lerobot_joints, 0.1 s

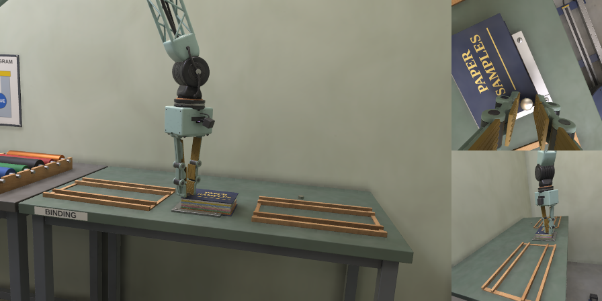R joints 41 38 118 0 24 72, 538 -440 67, 0 0 -100, -92 39 0, 25. Torso joints 164. Base. Camera -426 -898 369, 93 33 -17, 34 -94 5
{"j1.pos": 40.9, "j2.pos": 38.1, "j3.pos": 117.5, "j4.pos": 0.3, "j5.pos": 24.2, "j6.pos": 72.0, "grip.pos": 14, "t1.pos": 163.7, "forward.pos": 0.0, "left.pos": 0.0, "turn_left.pos": 0.0}

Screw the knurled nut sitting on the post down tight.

{"j1.pos": 40.9, "j2.pos": 38.1, "j3.pos": 117.5, "j4.pos": 0.3, "j5.pos": 24.3, "j6.pos": 51.0, "grip.pos": 14, "t1.pos": 163.7, "forward.pos": 0.1, "left.pos": -0.2, "turn_left.pos": 0.0}
